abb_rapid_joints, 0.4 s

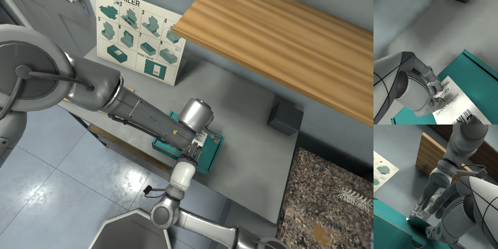R joints 51 33 -93 113 -48 -98 104, 588 -34 111, 87 1 -50, 50 0 87, 23, tips 15 28 134, 25 67 136, 7 67 135, -11 68 131. L joints 112 26 -123 96 82 -37 89, 668 -31 93, -23 4 -97, -96 17 23, 11, tips 16 -36 134, 24 -63 135, 7 -65 135, -12 -66 132. Torso joints 772. Base. Camera 390 -30 738, 41 7 -91, 43 -89 12
T_ROB_R: MoveAbsJ [50.6,33.5,-92.6,112.7,-47.6,-97.9,104.2], vmax, fine, tool0;
T_ROB_R: g_MoveTo 23.0;
T_ROB_R: Set_thumb [14.9,28.2,134.1];
T_ROB_R: Set_index [25.2,67.4,135.5];
T_ROB_R: Set_middle [6.9,67.4,135.5];
T_ROB_R: Set_ring [-11.1,67.9,131.2];
T_ROB_L: MoveAbsJ [112.3,25.6,-123.4,96.3,82.2,-37.3,89.4], vmax, fine, tool0;
T_ROB_L: g_MoveTo 11.4;
T_ROB_L: Set_thumb [16.2,-36.0,134.2];
T_ROB_L: Set_index [24.4,-62.7,134.6];
T_ROB_L: Set_middle [6.6,-64.5,135.1];
T_ROB_L: Set_ring [-11.7,-65.7,131.6];
Set_torso [772.4];
Set_base [0.0,0.0,0.0];

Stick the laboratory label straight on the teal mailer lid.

T_ROB_R: MoveAbsJ [50.6,33.5,-92.5,112.7,-47.4,-97.8,104.2], vmax, fine, tool0;
T_ROB_R: g_MoveTo 18.9;
T_ROB_R: Set_thumb [15.5,31.9,134.4];
T_ROB_R: Set_index [25.2,66.6,134.6];
T_ROB_R: Set_middle [7.0,66.7,134.7];
T_ROB_R: Set_ring [-11.1,67.4,131.2];
T_ROB_L: MoveAbsJ [111.5,25.1,-123.5,95.7,82.5,-37.1,89.0], vmax, fine, tool0;
T_ROB_L: g_MoveTo 24.8;
T_ROB_L: Set_thumb [15.8,-35.6,134.8];
T_ROB_L: Set_index [28.0,-83.0,138.6];
T_ROB_L: Set_middle [7.3,-71.0,138.1];
